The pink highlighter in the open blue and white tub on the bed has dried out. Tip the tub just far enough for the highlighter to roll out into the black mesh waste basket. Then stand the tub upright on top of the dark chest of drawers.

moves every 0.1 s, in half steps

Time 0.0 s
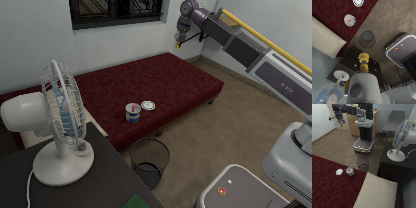C538 R543588479490599509599509508040e566547459

hold
R500506500
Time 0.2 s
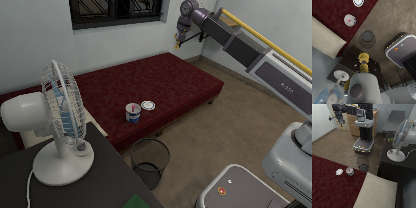C538 R543588479490599509599509508040e566547459

R500520500e500520500
R500536500e500536500
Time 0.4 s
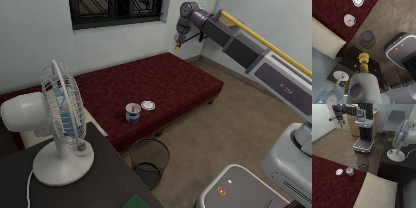C538 R543591479490599509599509508040e566549459

R500548500e500548500
R500550500e500550500
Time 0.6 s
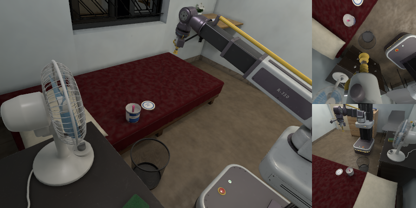C538 R543596479490599508599509508040e566554459

R500548500e500548500
R500538500e502538500
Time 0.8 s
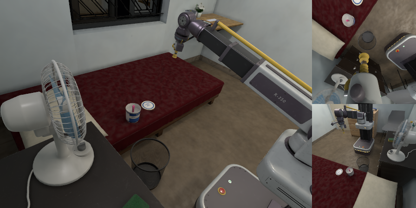C538 R543601479490599509599509508040e566559459

R500520500
R500506500
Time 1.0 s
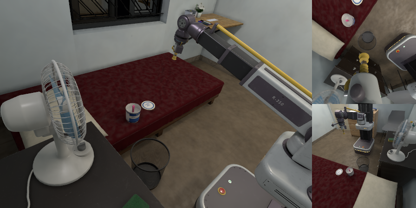C538 R543603479490599509599509508040e566562459

hold
hold
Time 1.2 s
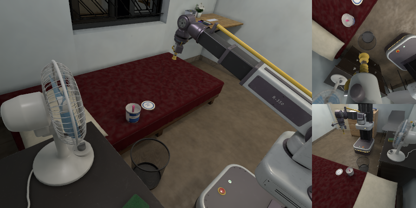C538 R543603479490599509599509508040e565562459

hold
R500508500502498502500
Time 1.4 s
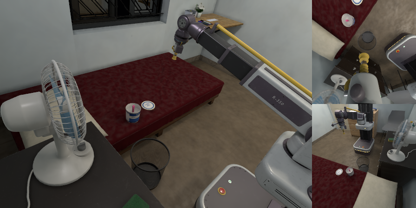C538 R543603479490599509599509508040e566562459

R498518502504498504500
R494532503507496507500
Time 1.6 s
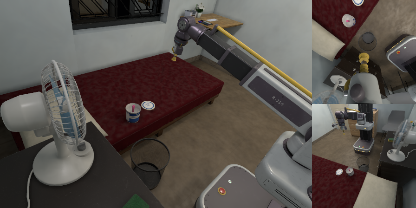C538 R542605479489599510599511509040e566563459

R492546505511494511500
R488562505516492517500
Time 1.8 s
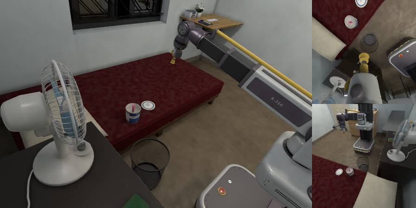C538 R542611480484598514598514512040e567568458

R487578507520490520500
R485592507524488522500
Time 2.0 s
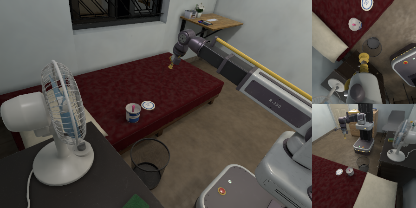C538 R540619481476595521596521517040e569575455

R483600508528486524500
R481606508530486523500
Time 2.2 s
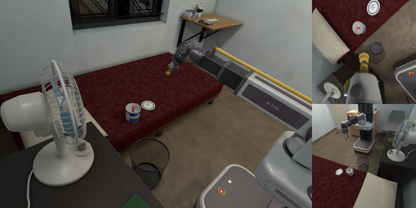C538 R538630482467590528593526524040e572586452

R481608508530488523500
R481608508530488523500
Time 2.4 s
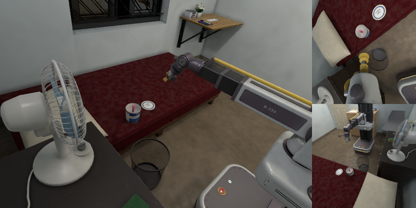C538 R536641482459584536590531531040e574598449

R480606506530488523500
R480604506530488523500
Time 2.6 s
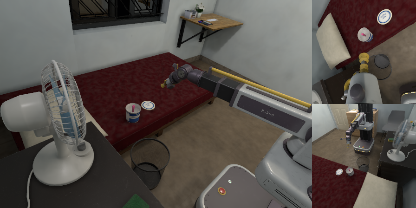C538 R534652483451576543586534538040e577610447

R478604506530488523500
R478604506532490523500
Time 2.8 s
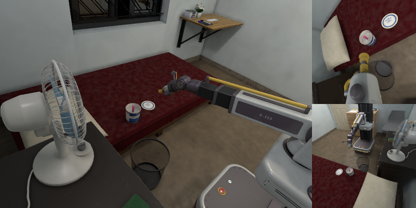C538 R532663483443566548581537546040e578623445

R478604506532490523500
R478604506532490521500
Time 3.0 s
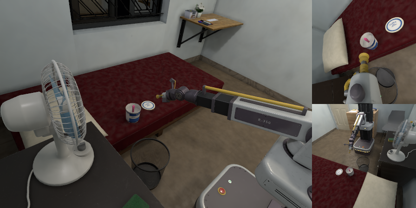C538 R530674484436556553576537553040e579636443

R476606506532492521500
R474606504534492521500
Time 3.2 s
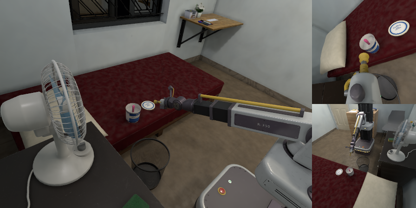C538 R527685485431544557572536559040e579650443

R474604504534492521500
R472602505534494521500
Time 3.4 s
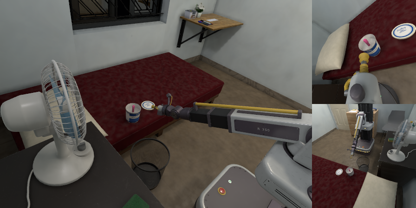C538 R525696485426532560568534565040e578665442

R472598507532494519500
R471590509532496519500
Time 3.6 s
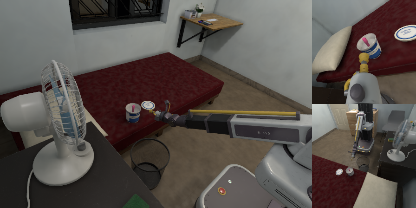C538 R522706486423520561564531570040e576679443

R471578511528496518500
R473558513523498514500
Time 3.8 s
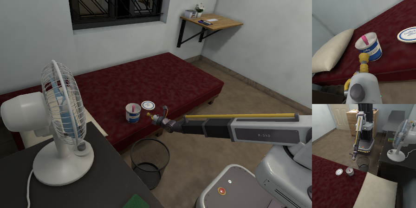C538 R519713487422509562562527574040e573692444

R477542514517498510500
R483526514513500507500
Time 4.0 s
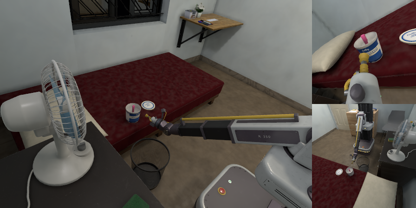C538 R516717488421503562560525576040e571700446

R491516509509500505500
R494506505
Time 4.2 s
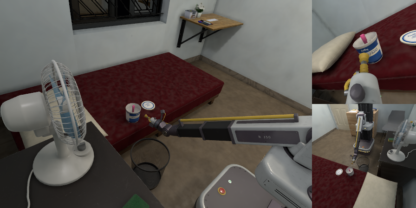C538 R516719489422500562560524576040e569703447

hold
hold
hold
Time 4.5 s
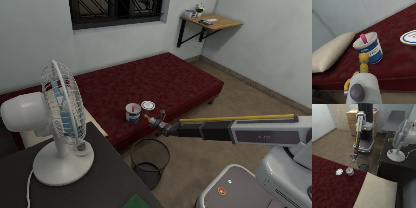C538 R515718489421500562560524576040e569704447

R496504504500500500460
R491510507
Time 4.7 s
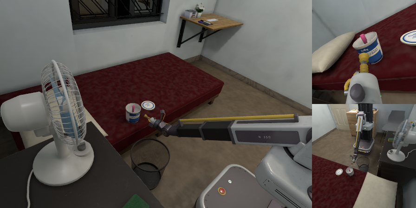C538 R515719490421500562560524576040e569704447

R483520514
R476528518
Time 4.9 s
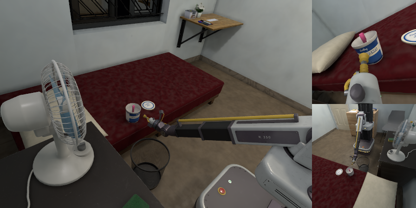C538 R513721491421500562560524576000e567706448

R468536525
R465536529
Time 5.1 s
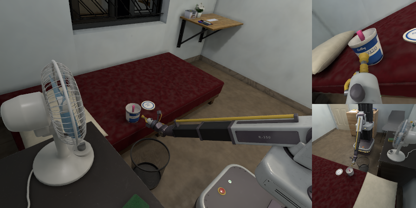C538 R510725494421500562560524576000e564709451

R466528527
R470516523
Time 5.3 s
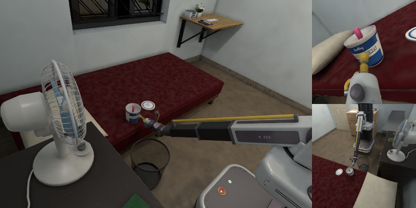C538 R506728496421500562560524576000e561712454

R477508516
R485504513
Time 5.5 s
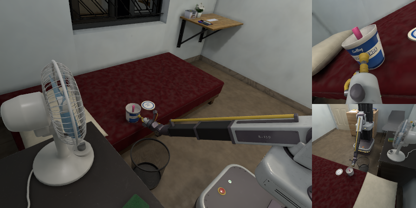C538 R504728498421500562560524576000e558713456

R489500509
R491500507
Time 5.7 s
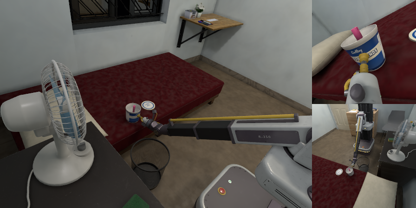C538 R503728499421500562560524576000e557714457

hold
hold
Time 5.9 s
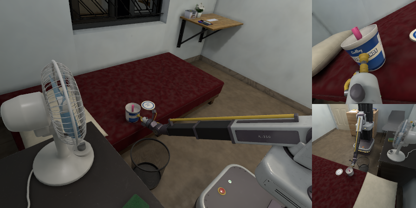C538 R502728499422500562560524576000e556714457

hold
R500494500
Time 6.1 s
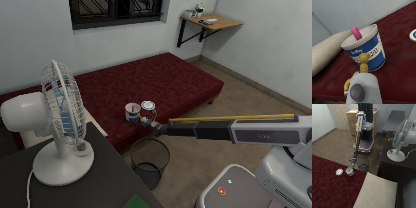C538 R503728499422500562560524576000e556714457

R500486500498500498500
R504474496
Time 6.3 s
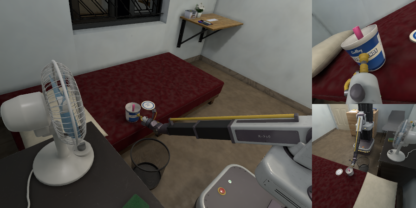C538 R502727499422501562560524576000e556712457

R507464489498500498500
R512456477498498496500
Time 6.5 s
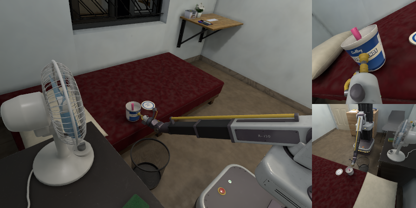C538 R503723498421502562560524576000e557709456

R519452464495498494500
R524454456495498492500
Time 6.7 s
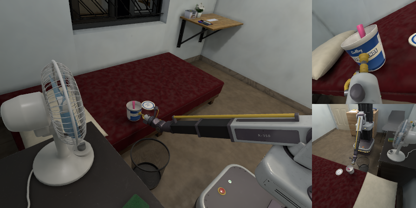C538 R506718494421505561560524576000e559703453

R526460451493496491500
R522470456493496491500
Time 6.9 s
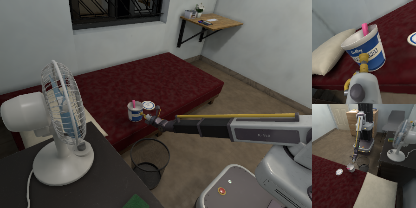C538 R508714489420509560560524576000e562697448

R519478464493498491500
R514486475495498492500
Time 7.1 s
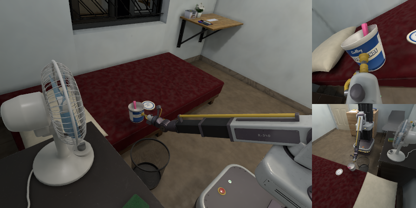C538 R510712485421513559561524576000e565693445

R508490483495498494500
R503496492
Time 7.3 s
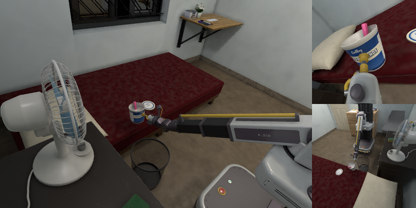C538 R511711484420515558560524576000e566691443

hold
hold
hold
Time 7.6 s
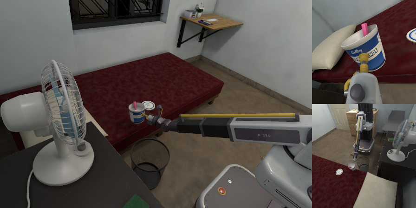C538 R511711484420515558560524576000e566690443

R505498493500500498500
R509494485498500496500
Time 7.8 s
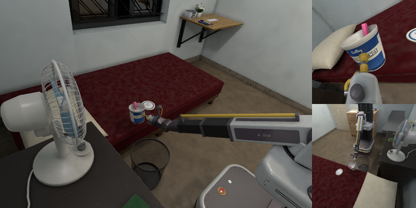C538 R511711483420516558561524576000e566690443

R516490472493498491500
R521488462489496485500
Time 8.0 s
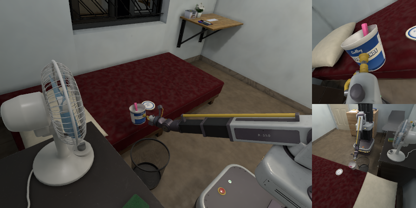C538 R513710480421521557561523576000e568688441

R528484451486496479500
R531482443484496475500
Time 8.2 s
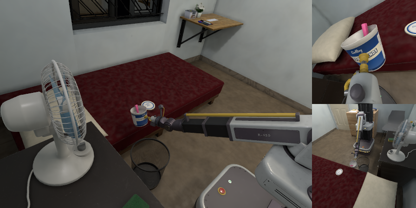C538 R516708475422530555562523575000e570682437

R534480437479496472500
R534480435477494470500
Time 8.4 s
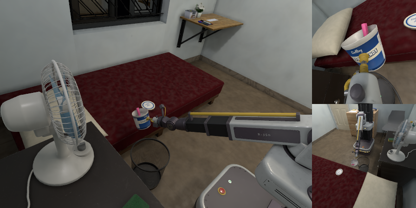C538 R519706468425542551563522575000e573676433

R534482437477494468500
R533484439479494466500
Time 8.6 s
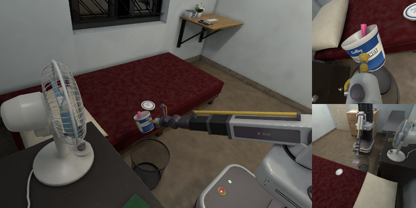C538 R523705462429554546564521574000e575668429

R531486439479494466500
R531488441479494466500
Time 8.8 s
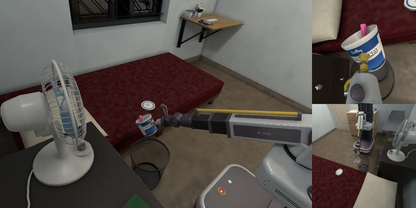C538 R526703456436565540565518574000e576662425

R531492441479494466500
R531492441479494466500
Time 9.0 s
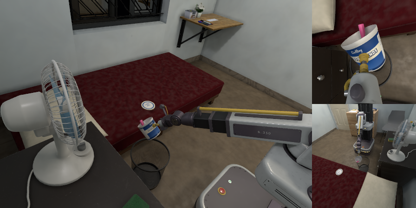C538 R529702449444576533565516574000e576656422

R533496443479494466500
R531500445481494466500
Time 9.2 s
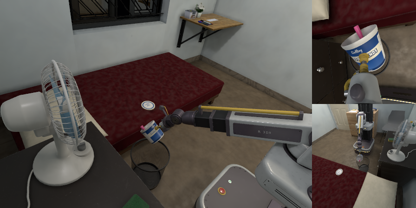C538 R533702444453584526565513575000e576652420

R529508445481494466500
R527514447481494466500
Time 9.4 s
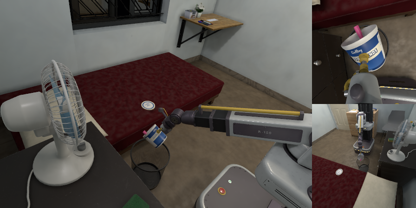C538 R536703438463591520565510575000e574650418

R526518451481494466500
R522522456481494466500
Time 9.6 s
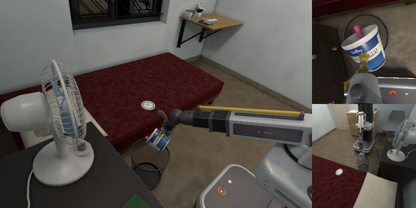C538 R539705433474596513565507576000e572649416

R517528462481496464500
R511532471483496463500
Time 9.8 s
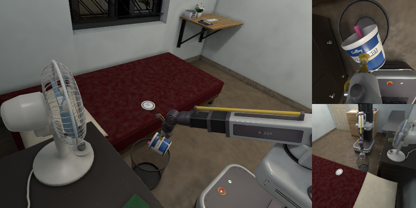C538 R540708429487599506564504576000e569650416

R506532481483498465500
R501528490483498465500
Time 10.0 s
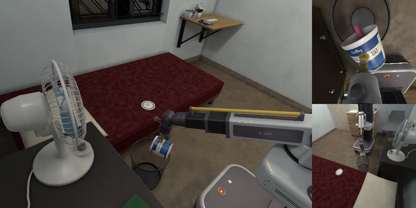C538 R541711428499600500564500577000e564653417

R494524499485500469500
R491520507487500473500
